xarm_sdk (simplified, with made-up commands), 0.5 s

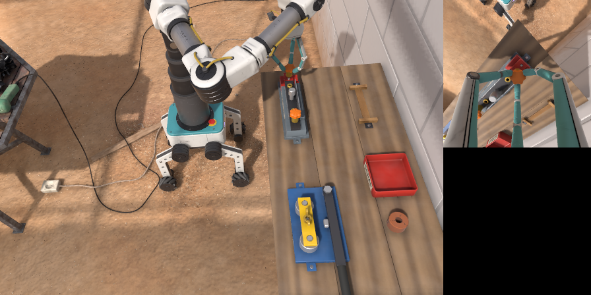R 433 -308 958, 1 0 -100, 97 23 1, 28, tips 0 -18 198, 18 11 199, -19 12 199. Base. Camera 294 -1316 1865, -8 60 -80, 99 0 -11
arm.set_servo_cartesian([432.9, -307.7, 957.7, 179.6, -0.2, 103.1])
arm.set_gripper_position(137)
arm.move_thumb(0.0, -18.2, 197.6)
arm.move_index(17.6, 11.1, 198.5)
arm.move_middle(-19.1, 12.1, 199.3)
base.move(0.0, 0.0, 0.0)

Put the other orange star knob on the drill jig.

arm.set_servo_cartesian([432.7, -310.1, 953.5, 179.5, -0.2, 103.1])
arm.set_gripper_position(162)
arm.move_thumb(-1.0, 9.8, 187.6)
arm.move_index(-27.3, -9.0, 174.5)
arm.move_middle(26.7, -13.3, 174.4)
base.move(0.0, 0.1, 0.0)
